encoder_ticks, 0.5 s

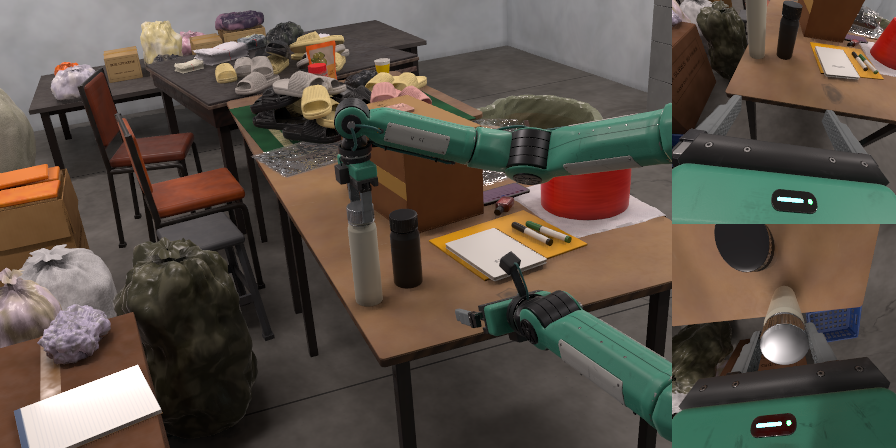R joints 53 56 -18 57 -131 109 157, 595 -713 223, 0 0 -100, -7 100 0, 57. L joints 68 0 -94 85 -102 19 -11, 485 -328 168, 0 -92 -40, -100 0 0, 110. Torso joints 605. Camera 986 672 870, -21 -88 -42, -95 28 -11
2650,2689,1848,2698,562,3288,3831,57,2823,2047,982,3011,890,2260,1925,110,605

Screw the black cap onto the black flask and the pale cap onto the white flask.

2737,2777,1675,2783,723,3303,3482,47,2817,2034,982,2996,893,2252,1917,110,606
